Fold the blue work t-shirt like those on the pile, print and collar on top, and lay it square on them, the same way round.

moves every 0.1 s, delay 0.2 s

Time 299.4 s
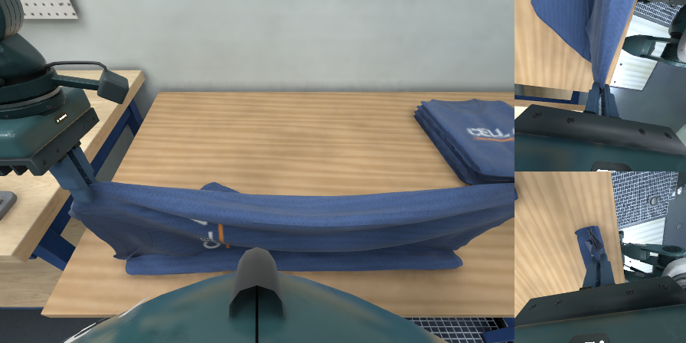C548 R592567303499599486500486401004e633537252 L441566303501599486500486401006e375521275 E500548

R500514519 L499513519
R500516522 L500515522
R500518523 L500518523
R500520522 L500520522499500500500
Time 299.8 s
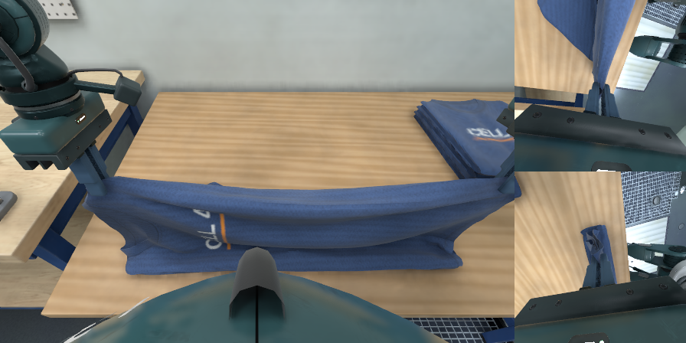C548 R592572309499599486500486401004e632539255 L441571309500599486500486401006e376521278 E500548

R500521520499500500500 L500521520498500500500
R500522518498500500500 L500522518
R500523517 L500523517499500500500
R500524516499500499500e495506512 L500524517499500500500
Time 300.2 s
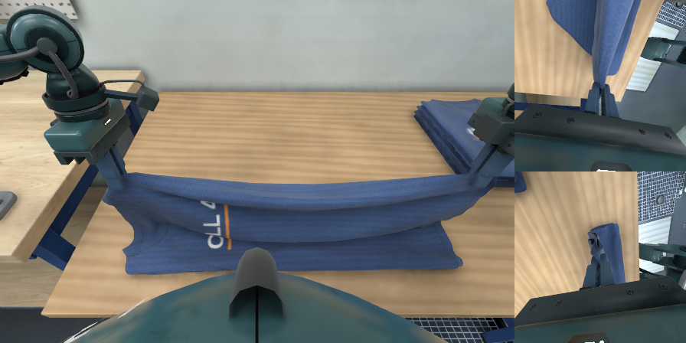C548 R592581319499599484500484401004e629543264 L441581319500599484500484401006e380525284 E500548

R500524516498500499500e494504514 L500524516498500500500
R500523517498500500500e493506515 L500523516498500500500
R500522517498500500500 L500522517498500500500
R500521516 L500521518
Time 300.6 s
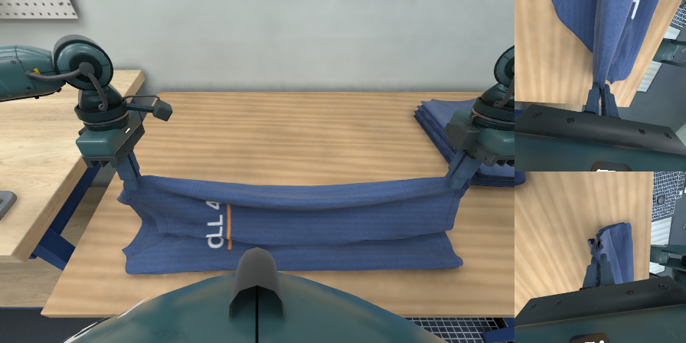C548 R592591326500598481500481402004e627545269 L441591326500598481500481402006e383528289 E500548

R500519518498500500500 L500520518499500500500
R500517519497500500500 L500517518497500500500e513505514
R500516520495500500500 L500515520495500500500e516505516
R500514521495500500500 L501513522495500500500e519506518
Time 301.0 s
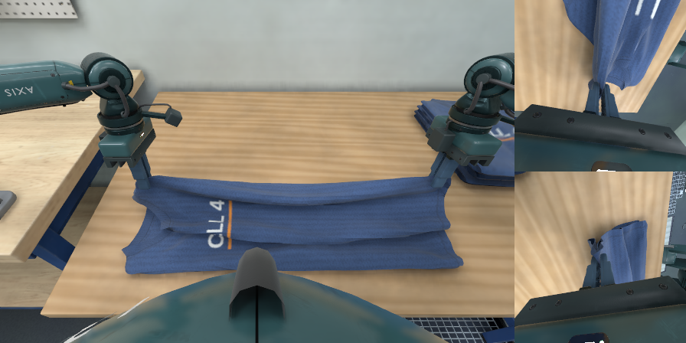C548 R592599333499597478500478403004e623549276 L441599333500598478500478402006e388531294 E500548

R500513522495499500500 L500513522495500500500e519506516
R499511522495499500500 L500512521495500500500e520506516
R500512520494500499500 L499512520495500500500
R500510519495500499500 L500510519495500500500
